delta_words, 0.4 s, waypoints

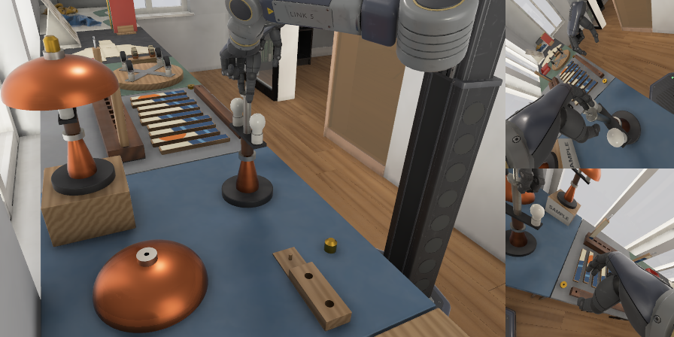R 30 316 1118, 0 100 0, -97 0 -25, 55, tips 15 12 124, 24 81 125, 6 82 125, -10 40 66, -22 40 59. L -10 301 839, 0 100 -1, 18 -1 -98, 36, tips 14 -21 124, 23 -73 125, 6 -72 125, -10 -40 65, -22 -39 59. Base. Camera 1348, 0 51 86, 100 0 0

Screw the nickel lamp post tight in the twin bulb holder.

R right 0 close 1t500500500i500500500m500500500r500500500l501500500 L away 2 ccw 43 open 1t500500500i500500500m500500500r500500501l500500500 B500500500
